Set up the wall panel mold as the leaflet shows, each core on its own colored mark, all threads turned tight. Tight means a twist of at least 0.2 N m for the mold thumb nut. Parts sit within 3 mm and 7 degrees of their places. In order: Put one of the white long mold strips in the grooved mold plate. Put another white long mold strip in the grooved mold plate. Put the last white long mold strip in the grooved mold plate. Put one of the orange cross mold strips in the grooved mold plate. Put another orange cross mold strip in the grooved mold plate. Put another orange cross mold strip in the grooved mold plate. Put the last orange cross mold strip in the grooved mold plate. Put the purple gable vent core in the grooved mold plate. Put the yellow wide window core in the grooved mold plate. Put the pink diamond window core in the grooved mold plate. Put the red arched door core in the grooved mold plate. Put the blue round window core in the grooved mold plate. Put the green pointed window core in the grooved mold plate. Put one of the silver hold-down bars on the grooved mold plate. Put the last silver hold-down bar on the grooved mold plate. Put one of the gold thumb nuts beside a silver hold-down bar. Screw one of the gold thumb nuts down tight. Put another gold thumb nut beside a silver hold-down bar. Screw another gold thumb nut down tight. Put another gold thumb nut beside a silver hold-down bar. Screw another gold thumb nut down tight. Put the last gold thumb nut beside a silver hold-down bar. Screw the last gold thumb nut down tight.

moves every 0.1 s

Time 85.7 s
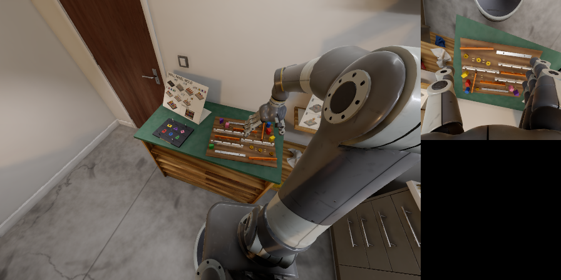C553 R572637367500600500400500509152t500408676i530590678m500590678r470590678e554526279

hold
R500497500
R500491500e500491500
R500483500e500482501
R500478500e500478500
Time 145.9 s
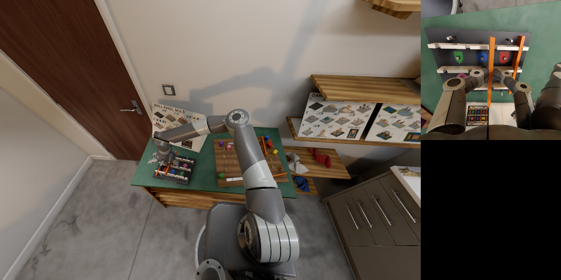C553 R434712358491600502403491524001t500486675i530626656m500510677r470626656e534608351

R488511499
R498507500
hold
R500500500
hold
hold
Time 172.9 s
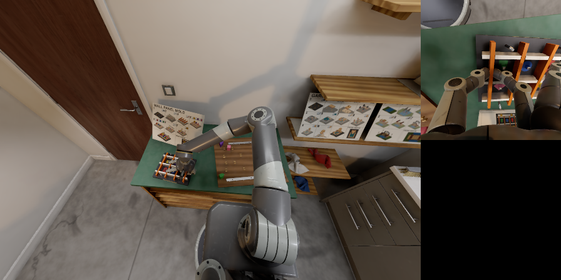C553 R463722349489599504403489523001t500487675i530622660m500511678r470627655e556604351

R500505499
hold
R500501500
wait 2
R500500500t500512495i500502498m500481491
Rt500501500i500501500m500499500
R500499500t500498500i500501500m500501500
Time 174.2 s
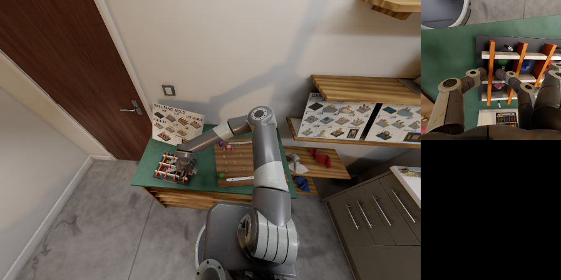C553 R463720349489599504403488523026t500475675i530621660m500524678r470626655e557603351

R512481512t500477500m500522500r500498501e517490496
R524483523500498500500t500484500i500504496r500499501
R532489530500492499500i500505496
R534494533500485499500
R535497535499479498500e525495492
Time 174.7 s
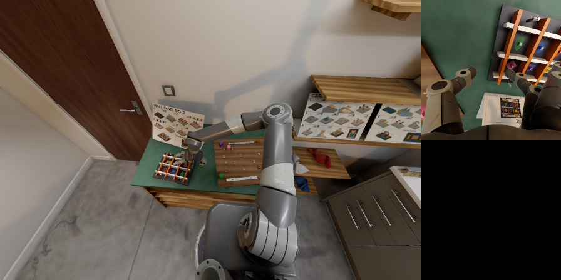C553 R478713363490599502401489506063t500456676i530624657m500542678r470625656e569597347

R536498535499476497500i500501499e521497493
R535498535500474497500e517497494
R534498534500472497500
R534498534500471497500
R535498535501471497500
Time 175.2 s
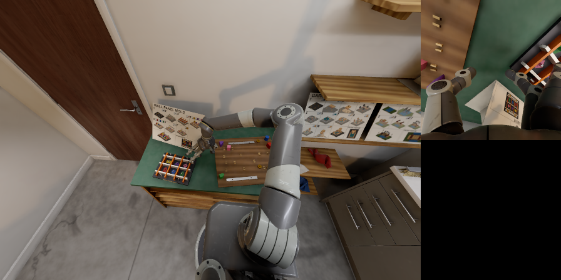C553 R498712382495600497411494455063t500456676i530625657m500542678r470625657e578595344

R535498535502471498500e508500497
R535497534502473498500e508503498
R536498534501476498500
R535498534501479498500
R532498532502486498500
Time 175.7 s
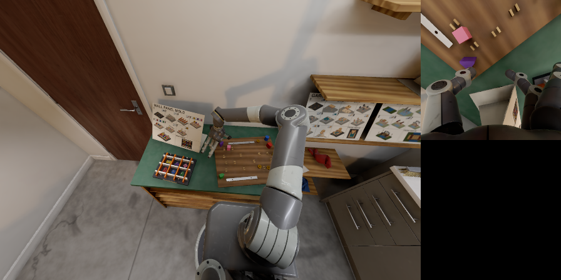C553 R517711401499600498440498420063t500456676i530625657m500542678r470625657e582596343

R528498528502494499500
R522499520501498500500
R515499514e504506500
R507499507500500499500
hold
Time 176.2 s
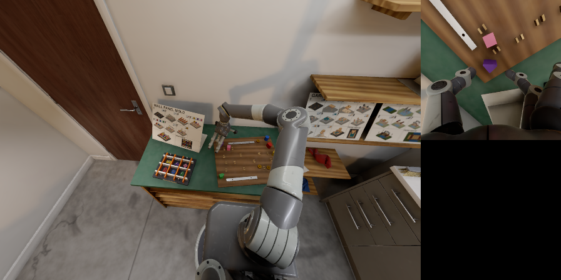C553 R526710410499600499443498418063t500456676i530625657m500542678r470625657e583598342

R499500500
hold
R501501500t500503500m500497500
R501508500t500511500m500488500
R502516500500501500500t500512500
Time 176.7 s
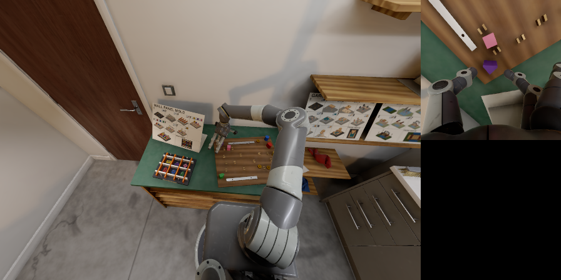C553 R526713410500600499443499418052t500461676i530625657m500536678r470625657e583599343

R501520500t500512500m500488500
R501518500t500504500m500498500
R501513500t500504499i500498502m500493498r500498501
R500509500t500502500i500499500m500498500r500499500
R499505500t500504500m500496500
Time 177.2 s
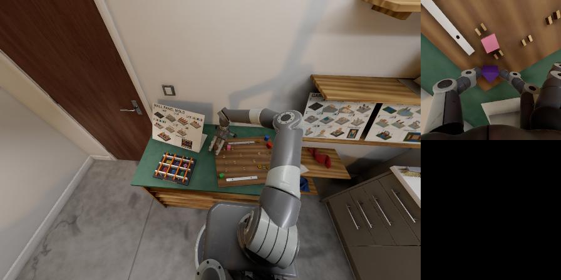C553 R526720410499600499442499418036t500469675i530623659m500528677r470623658e582604344

Rt500502500m500498500r500501499
Rt500507498i500500499m500488496r500498502
Rt500512496i500498502m500480493r500495504
Rt500514495i500495504m500478492r500492506
Rt500515496i500494504m500478493r500492506
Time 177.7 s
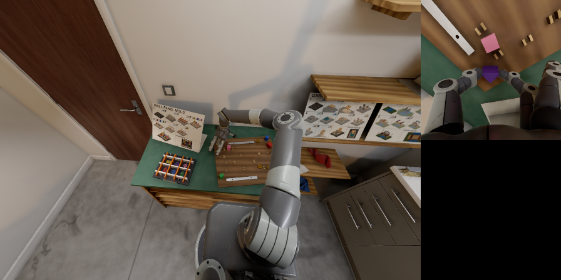C553 R526721410499600499442499418032t500470675i530615665m500526677r470618662e582604344

Ri500494504r500492506
Ri500494504r500492505
Ri500492505m500478492r500492505
Ri500492505r500492505
Ri500505497r500502499
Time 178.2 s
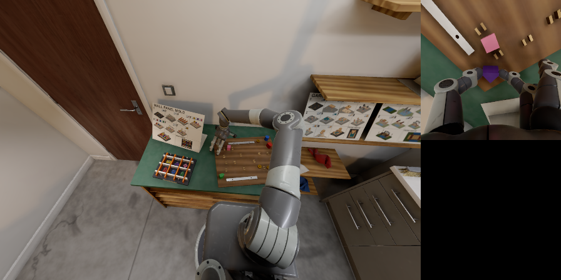C553 R526721410499600499442499418032t500471675i530604672m500526677r470607669e582604344

Ri500509494r500509494
Rr500509494
Ri500503497r500509494
Rr500506496
Ri500504497r500505496
Ri500504497r500505496
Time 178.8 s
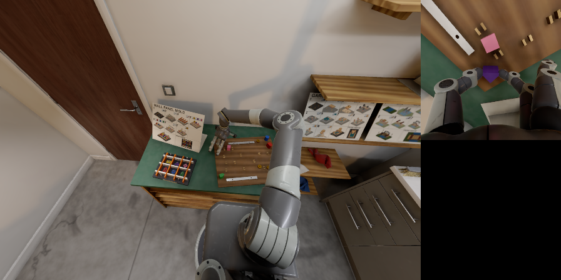C553 R526721410499600499442499418032t500471675i530609669m500526677r470620661e582604344

hold
hold
hold
Rr500503498
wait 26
R500492500
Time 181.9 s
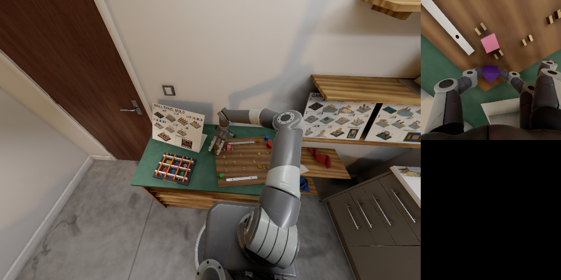C553 R526720410499600499442499418032t500471675i530609669m500526677r470626656e582604344

R500482499e505491496
R496471497
R489465494500501500500
R475467488500505500500
R462477480500510500500e487484501
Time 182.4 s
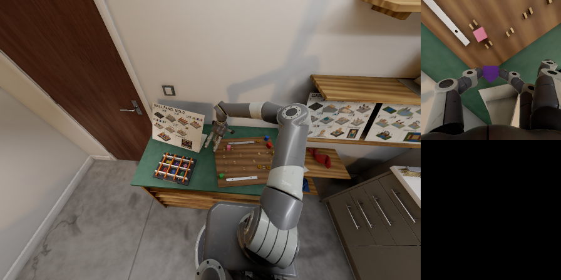C553 R518705406499600499438499422032t500471675i530609669m500526677r470626656e582594342

R455488477499515500500e483492504
R453496476499519500500e479495506
R453500476500522500500e477498507
R452500476500524500500e476500507
R452500475500526500500e474500507
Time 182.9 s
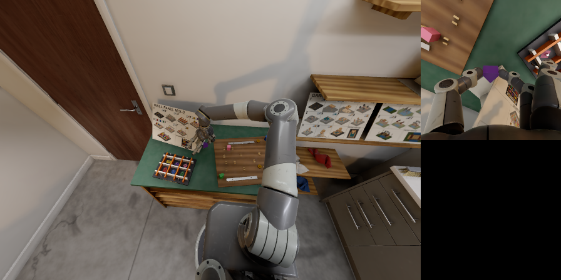C553 R492702392499600500412499453032t500471675i530609669m500526677r470626656e570591345

R453499475500527501500e473501507
R453500475499527501500e472502506
R453500476499526500500e469503506
R453500476500525500500e468503505
R453500476500523501500e467504504
